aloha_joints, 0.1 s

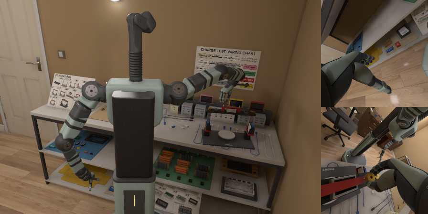R joints 132 57 -16 44 -36 -110 -130, 355 -573 1061, 1 1 -100, -47 88 1, 21, tips 11 23 104, 20 56 105, 6 57 105, -8 36 47. L joints 154 146 -44 65 -25 -1 -131, 167 303 528, 1 -2 -100, -100 0 -1, 81, tips 13 10 103, 18 -89 104, 3 -90 105, -11 -90 102. Torso joints 783. Base. Camera -1029 -68 1620, 91 -5 -40, -4 -100 3
[2.692, 2.553, -0.763, 1.129, -0.445, -0.026, -2.289, 1.00, 0.013, 0.010, 0.103, 0.018, -0.089, 0.104, 0.003, -0.090, 0.105, -0.011, -0.090, 0.102, 2.298, 0.995, -0.278, 0.775, -0.628, -1.913, -2.271, 0.26, 0.011, 0.023, 0.104, 0.020, 0.056, 0.105, 0.006, 0.057, 0.105, -0.008, 0.036, 0.047, 0.783, 0.000, 0.000, 0.000]

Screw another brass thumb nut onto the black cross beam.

[2.692, 2.553, -0.763, 1.129, -0.445, -0.026, -2.289, 1.00, 0.013, 0.010, 0.103, 0.018, -0.089, 0.104, 0.003, -0.089, 0.105, -0.011, -0.090, 0.102, 2.311, 0.992, -0.289, 0.791, -0.639, -1.906, -2.259, 0.07, 0.014, 0.036, 0.100, 0.019, 0.049, 0.103, 0.006, 0.051, 0.102, -0.008, 0.036, 0.047, 0.783, 0.000, 0.000, 0.000]
